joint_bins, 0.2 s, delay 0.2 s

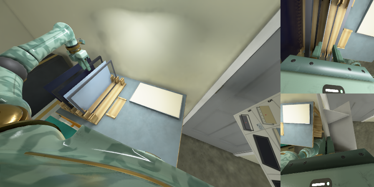R joints 50 114 -39 118 -87 81 -26, 324 -463 457, 39 19 -90, 26 -96 -9, 3. L joints 66 70 -59 69 120 -113 -148, 442 564 296, 3 -6 -100, -2 -100 5, 34. Torso joints 559. Base. Head 22 51. Camera 87 28 680, 58 24 -78, 37 -93 0

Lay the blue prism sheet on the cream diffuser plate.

128 128 129 128 128 128 128 1 127 127 128 126 127 129 125 80 128 128 128 128 128 128
